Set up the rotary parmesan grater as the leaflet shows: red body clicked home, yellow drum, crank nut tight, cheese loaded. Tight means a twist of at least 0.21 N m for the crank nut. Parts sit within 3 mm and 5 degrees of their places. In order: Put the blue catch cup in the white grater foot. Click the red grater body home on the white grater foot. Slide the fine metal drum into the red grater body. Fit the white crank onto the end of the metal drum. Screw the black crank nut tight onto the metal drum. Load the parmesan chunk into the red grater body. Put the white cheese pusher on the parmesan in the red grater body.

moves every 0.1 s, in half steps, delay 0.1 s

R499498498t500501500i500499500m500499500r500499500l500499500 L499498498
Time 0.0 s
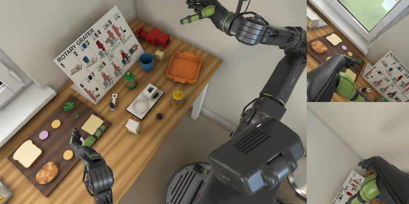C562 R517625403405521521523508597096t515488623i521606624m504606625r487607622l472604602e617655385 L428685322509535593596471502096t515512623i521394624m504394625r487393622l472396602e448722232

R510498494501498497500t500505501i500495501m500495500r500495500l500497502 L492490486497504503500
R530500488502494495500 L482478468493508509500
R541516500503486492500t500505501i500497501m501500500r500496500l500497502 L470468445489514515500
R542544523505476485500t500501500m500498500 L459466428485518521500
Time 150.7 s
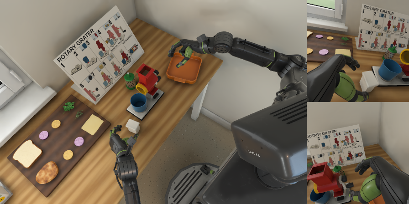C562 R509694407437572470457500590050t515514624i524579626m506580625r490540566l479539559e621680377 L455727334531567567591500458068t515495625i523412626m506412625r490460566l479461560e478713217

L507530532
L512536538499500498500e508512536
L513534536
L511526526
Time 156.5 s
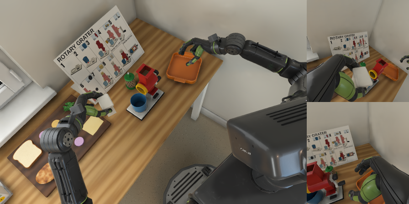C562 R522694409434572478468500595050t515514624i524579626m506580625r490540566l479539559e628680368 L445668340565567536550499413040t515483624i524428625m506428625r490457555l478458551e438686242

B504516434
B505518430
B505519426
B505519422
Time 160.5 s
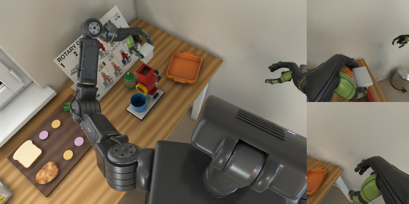C562 R607694382439572533548500588050t515514624i524579626m506580625r490540566l479539559e649680274 L479670397553578468439510422040t516483624i524428625m506428625r490457555l478458551e425677336

L493518453519500505500
L495526472512500504500
L497528488
L500526496
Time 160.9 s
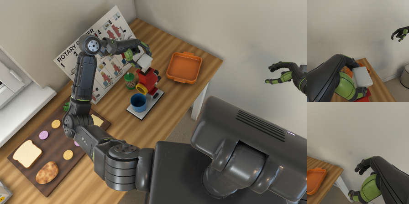C562 R607694382439572533548500588050t515514624i524579626m506580625r490540566l479539559e649680274 L477675389551584479439518423040t516483624i524428625m506428625r490457555l478458551e417683324

L500518496t500478496
L501508491496500500500
L498504494485500495500
L496506502475500493500
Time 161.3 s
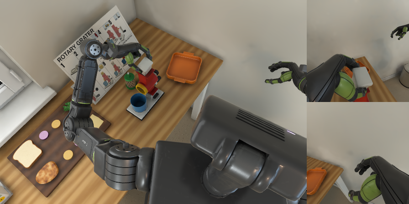C562 R607694383439572533548500588050t515514625i524579626m506580625r490540566l479539559e649680275 L477679388551583477439516423040t515483624i524428625m506428625r490457555l478458551e417685322

L494510511468500492500
L494514516464500491500
L494516516469500493500
L495516513479502496500
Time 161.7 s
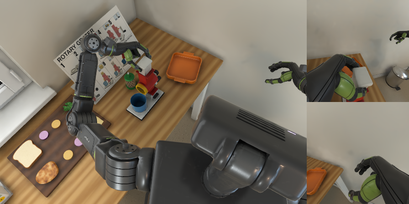C562 R607694383439572533548500588050t515514625i524579626m506580625r490540566l479539559e649680275 L476681391556572459440502420040t515483624i524428625m506428625r490457555l478458551e420684327

L497514508490502498500
L499510503497500499500
L499508498
L499508498
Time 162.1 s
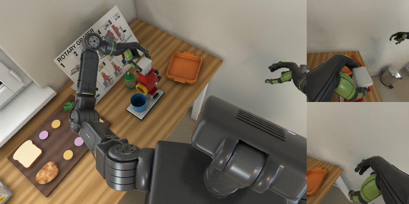C562 R607694382439572533548500588050t515514624i524579626m506580625r490540566l479539559e649680274 L476684392557567454439497421040t516483624i524428625m506428625r490457555l478458551e422684329

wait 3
Lt501487498i499506499m500507498
Lt500498500i500501500m500501500
Lt500502500i500498500m500498500
L499498498t500503500i500496500m500496500
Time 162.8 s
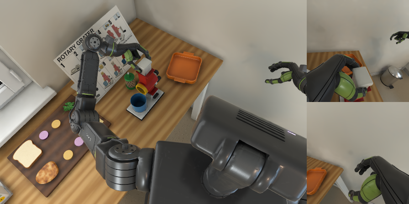C562 R607694383439572533548500588050t515514625i524579626m506580625r490540566l479539559e649680274 L476685392557568454439497421041t516484624i523427625m507428625r490457555l478458551e422684329

Lt500507500i500491500m500490500r500501502l500501501
Lt499510500i500488500m500488500l501503503
Lt499507500i500491500r500501505l500501504
Lt499502500i500496500l501501503
